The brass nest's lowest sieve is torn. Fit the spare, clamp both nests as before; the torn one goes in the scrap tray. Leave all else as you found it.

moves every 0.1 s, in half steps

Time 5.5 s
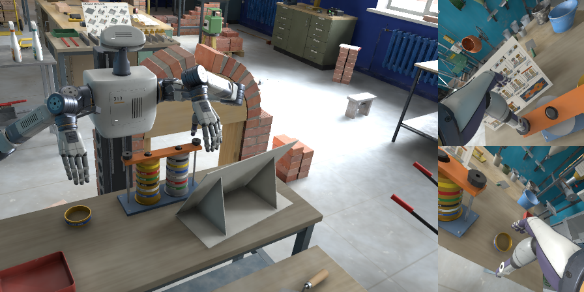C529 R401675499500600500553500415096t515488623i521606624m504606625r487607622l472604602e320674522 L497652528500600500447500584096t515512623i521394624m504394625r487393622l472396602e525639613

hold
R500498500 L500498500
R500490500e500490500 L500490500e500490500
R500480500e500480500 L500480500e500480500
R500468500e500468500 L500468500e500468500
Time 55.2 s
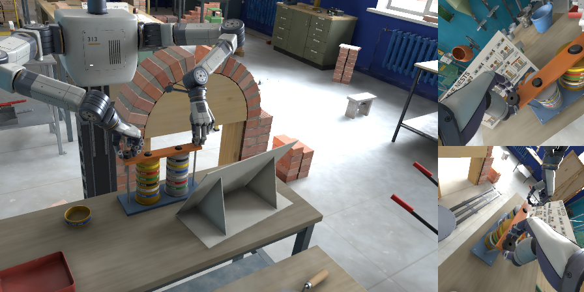C529 R437659507500600500576500565026t516526624i523567625m505566625r489543556l478542551e345594499 L493659542500600500461500592026t514474624i524433625m506434625r490457556l478458551e519581633

R501500498500370500500t498516496m501493498 L498500499500368500500
R500500500500364500500e632510529 L499500497501364498500e465504377
R500500500499364502500 L499500497503364499500
R500500500499364502500t499515496e624494545 L499500497503364499500t504485496m500507498e455518390
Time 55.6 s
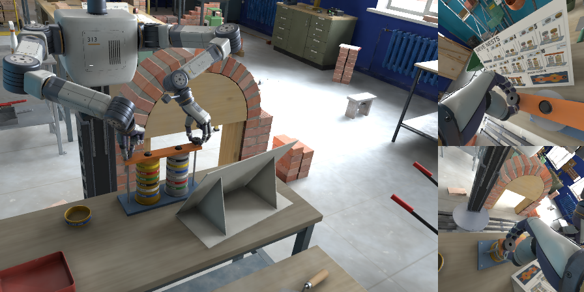C529 R437659507502600500492500600026t514526624i523567625m506567625r489543556l478542551e367597503 L493659542500600499403500523026t514475624i524433625m506434625r490457556l478458551e513582612

R502500501498398504500t500507498i500496499m500497499 L498500499503398499500t502492498i499504499m500503499
Rt501500500i500501500m500501500 Lt501500500i500499500m500499500
Rt500498500i500503500m500503500 Lt501502500i500497500m500498500
R498500499497500501500t499496500i499505500m500505500 L498498499502500501500t501504500i500496500m500496500
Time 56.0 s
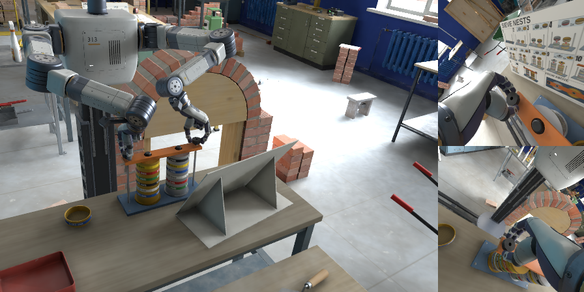C529 R438659507501600501450499586029t516524624i524568625m506567625r489543556l478542551e378596508 L493659541500600499402500478028t513476624i523432626m506433625r490457556l478458551e509585603

Rt499494500i500507500m500507500r500498502l500499502 Lt501506500i500493500m500493500r500502502l500501502
Ri500504500m500505500r500499504l500499503 L500500500t501504500i500495500m500493500r500501504l500502503
R501500498t500498500r500498507l501498505 Lm500496500r500503504l501502506
Rl501499503 Lm500499500r500501505l500500504
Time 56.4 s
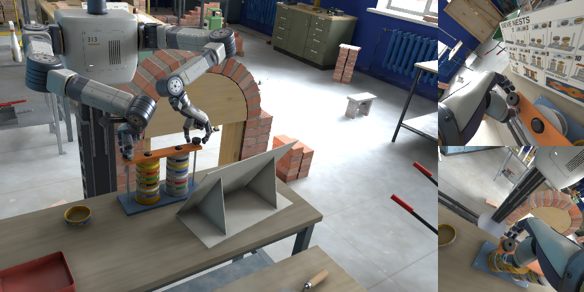C529 R438659507500600500450500586041t515519624i524574625m506574625r490542560l478541554e378596508 L493658541500600500402500479041t515481624i523426625m506425625r490459560l478460555e509585603

Rr500500504l501498504 Lr500500504l500500503
Rr500500502 Lr500500504l500500502
Rr500500502l501499503 L499502502r500500502
Lr500500502
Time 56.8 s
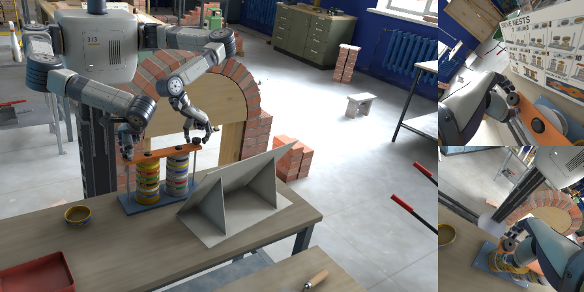C529 R438659507500600500450500587041t515519624i524574625m506575625r490541564l479539558e378596508 L493658541500600500402500479041t515481624i523426625m506425625r490460564l478460558e509585603

Rr500500502 Ll501500501
Rr500499501
Lr500500501l500501501
R500500500500512500500 L500500500500510500500
R500500500500554500500 L503500499500552500500
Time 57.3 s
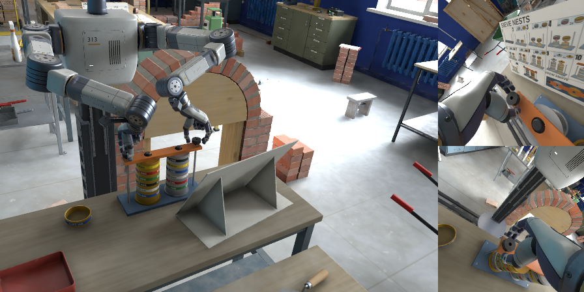C529 R438659507500600500450500587041t515519624i524574625m506575625r490540566l479539559e377596508 L493659542500600500402500479041t515481624i523426625m506425625r490460566l479461559e509585603

R498502499500598500500e421504467 L503500499500598500500e531480570
R498500499500626500500 L499498502500626500500l501500500
R497498501500632500500e374492463 L496498503498634499500e539484614
R499498502501636498500 L496500503498636499500
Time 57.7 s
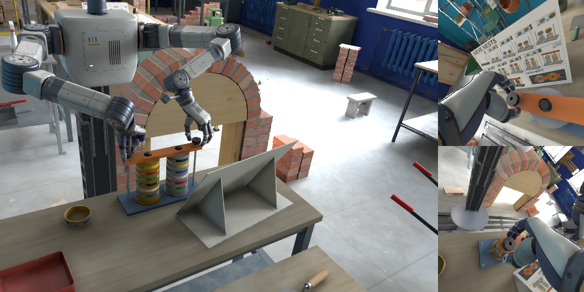C529 R438659507499600499520501598041t515519624i524574625m506575625r490540566l479539559e360597501 L493659541500600501413499549041t515481624i523426625m506425625r490460566l479461560e515582618

R499498502502632496500e376474481 L499500502497632501500e524492613
R500500500502618496500 L499500502499616502500
R500498500502602496500e426452498 L503498499499602502500e505482560
R500500500501590498500 L501500498499590502500
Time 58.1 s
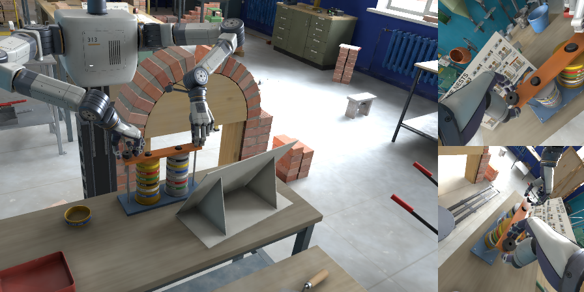C529 R438659507499600499583501556041t515519624i524574625m506575625r490540566l479539559e341591499 L492659542500600501472499596041t515481624i523426625m506425625r490460566l479461560e519580635

R500498500501574498500 L503498499497576501500e497476516
R502500501501562498500e496428509 L503498499497562501500
R501500503501554498500 L503498499497552501500e501502507
R499500502500552500500 L501502498500550500500
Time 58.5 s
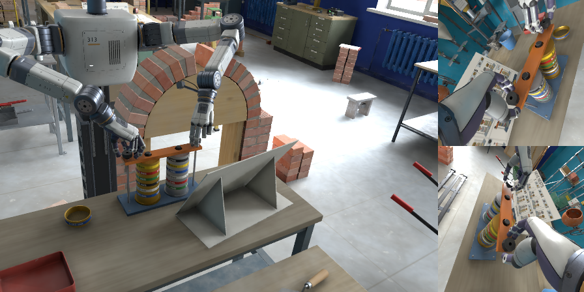C529 R438659507500600500599500515041t515519624i524574625m506575625r490540566l479539559e339578501 L493659542500600500515500599041t515481624i523426625m506425625r490460566l479461560e518577637

R500500500500550500500 L503500499500550500500
R499500502502552501500e515466509 L502500501500554500500
R499500502502554501500e495514496 L500500500497556501500
R501500498500558500500 L498500499497558501500
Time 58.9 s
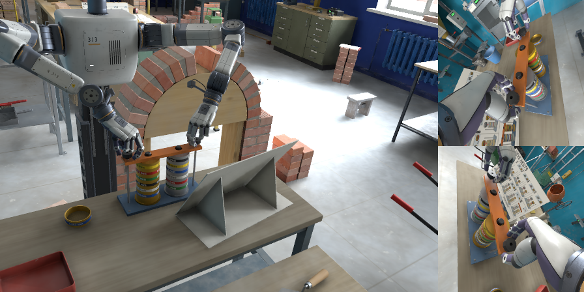C529 R437659507499600500599501487041t515519624i524574625m506575625r490540566l479539559e342570502 L493659542500600500543499590041t515481624i523426625m506425625r490460566l479461560e519583637

R500500496498558499500 L497500496500558500500
R501500498498566499500 L498502499501564498500
R502500501500586500500 L502502501501586498500
R504500500500610500500e570518502 L502502501500610500500e486530416
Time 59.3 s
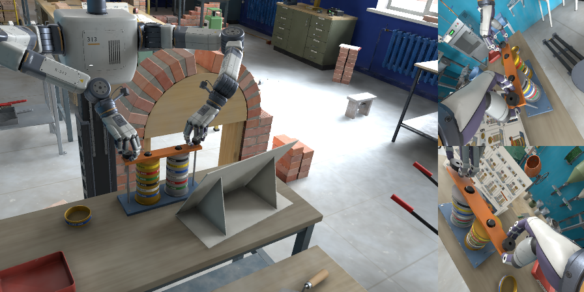C529 R437659507500600500586500449041t515519624i524574625m506575625r490540566l479539559e344576501 L492659542501600500575500566041t515481624i523426625m506425625r490460566l479461560e519590632

R503502499500626500500 L503502499500628500500
R501502498500632500500e613510518 L501502498500632500500e465514382
R500502500500634500500 L499500497502634501500
R499500502499634502500e611526528 L498500499503634499500e450500386
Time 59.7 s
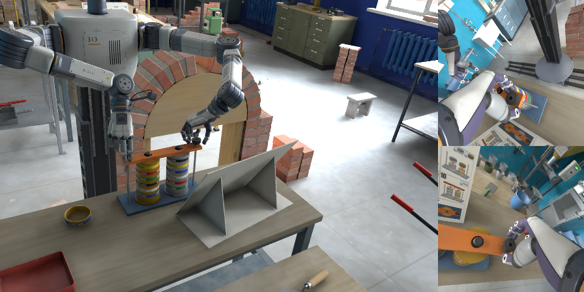C529 R438659507501600501512500401041t515519624i524574625m506575625r490540566l479539559e362579503 L493659542500600499598500481041t515481624i523426625m506425625r490460566l479461560e514593612

R499502502501634503500e598532531 L498500499501634498500
R499502502501624503500t500505500i500495500m500495500 L500500500502622496500t500496500i500505500m500505500e453490421
R500502504501582503500 L502500501502582496500
R500500504501538503500t500505500i500495500m500495500 L503498499502538496500t500496500i500505500m500505500
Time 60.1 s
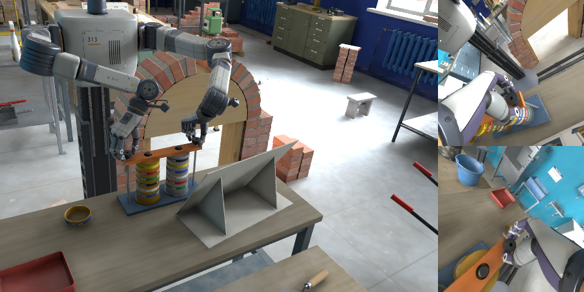C529 R438659507501600500443500418036t515521624i524571625m506572625r490540566l479539559e377585508 L492659542499600499561500421036t515479624i523428625m506428625r490460566l479461560e506593597

Rt500504500i500495500m500495500 L502500501501510498500t500497500i500505500m500505500
R499500502500502500500t500504500i500495500m500495500 L500500500501504498500t500497500i500505500m500505500
R500500500500502500500t500501500i500499500m500499500 Lt500501500i500506500m500505500
Rt500507498i499497499m500497498r500500499 Lt500499500i500501500m500501500
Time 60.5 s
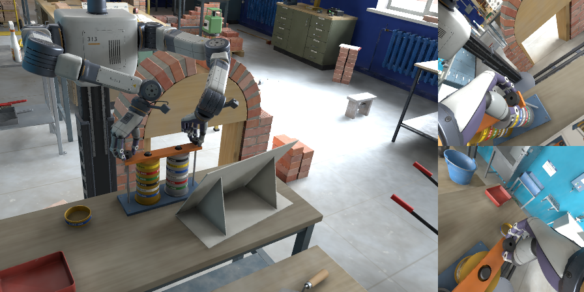C529 R437659507500600500436500423029t516524625i524567626m506568626r490540566l479539559e378585508 L492659542500600500553500415029t515477624i524433626m506434626r490460566l479461560e505593596

Rt500514496i499494498m500494497r500500497l500500498 Lt500493499i500504499m500503499r500500499l500500499
Rt501518495i499492498m500492497l501500497 Lt501485497i499507498m500505497r500500497l500500497
Rt501516496i499492498r500500497 Lt501482496i499509497m500508497l501500497
R500500500500470500500t501516496i499491498m500491497r500500497l501501497 L502500501500470500500t502484496m500508497r500500497
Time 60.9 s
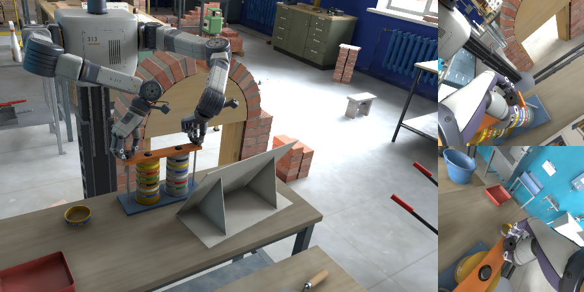C529 R438659507500600500436500424026t515526624i524567625m506568625r490540563l479539557e378585509 L493659542500600500553500415026t515475624i524434626m506434625r490460564l479461557e505593595

R501500498500424500500e487492494 L502500501500422500500t502483496i499511497m500509497r500500497l501499497e527504541
R500498500500384500500r500500497l500500498 L502500501498384499500
R500498500501370498500t501517496r500501497l500500498e407462472 L502500501500370500500r500500497l500500498e550500592
R498500499501368498500 L502500501499368502500r500500497l500500498
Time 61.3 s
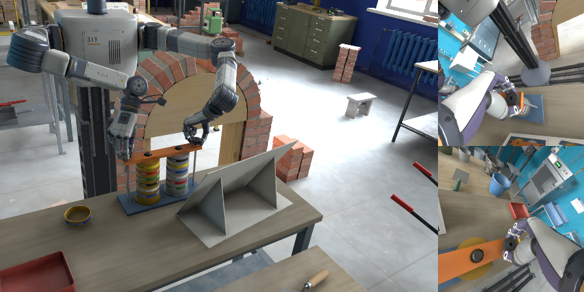C529 R438659507500600500481500402026t516526624i524566625m506567625r490540560l479539554e367581505 L493659542501600500588499452026t514475624i525434625m506434625r490460561l479460555e511594606

R500500500500368500500e389476477 L502500501499366502500e547490615
R500500500500368500500t501517495r500501498l500501499 L502500501497366501500t504483496r500499497l500499498
R500500500500368500500e397486489 L502500501499366502500e528476615
R500500500501384498500 L502500501499382502500
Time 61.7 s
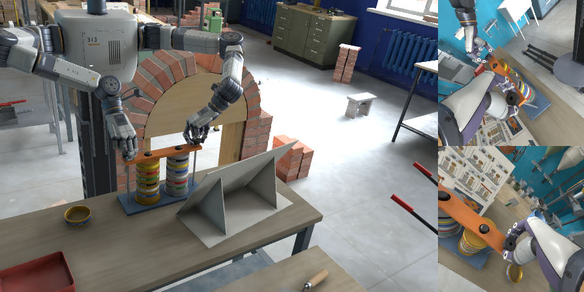C529 R437659507499600500570501429026t516526624i524567625m506567625r490541557l478540552e347577501 L493659541501600501589499545026t514475624i525434626m507434625r491459557l479460552e519591627

R500500500501408498500r500501499l500501499e453478502 L501500503497408501500t504483496r499499499l500499499
R500500500501430498500e483466508 L501500503497428501500
R500500500503438499500 L501500503497436501500
R500500500500440500500 L501500503500438500500i497510497r500498499
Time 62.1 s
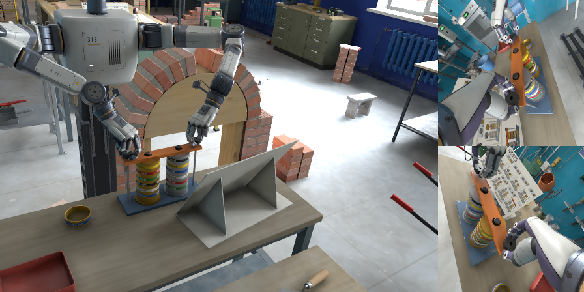C529 R437659507500600500597500475026t516526624i524567626m506568625r490542556l478541551e342571502 L493659541500600500554500584026t515475624i525434626m507434625r490458556l478459551e520586637

R500500500500444500500e490512498 L499500502500442500500e495456506
R501500498500446500500 L498500504500446500500e496468505
R501500498501448498500 L496500503500448500500e499494506
R500500500500446500500 L497502501500448500500e504518511
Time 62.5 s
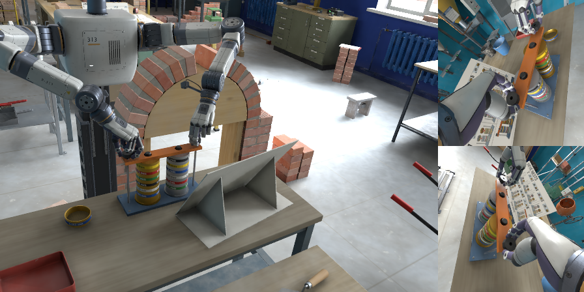C529 R437659507500600500599500510026t517526624i524567626m506567625r490542556l478541551e340576501 L493659541500600500520500598026t516475624i523434626m506434625r490457556l478459551e519580639

R500500500500440500500 L498502504500442500500e506538512
R500500500500426500500 L499500502500428500500e504542500
R500500500500414500500 L499500502500414500500
R500500500500398500500 L497500501501398498500
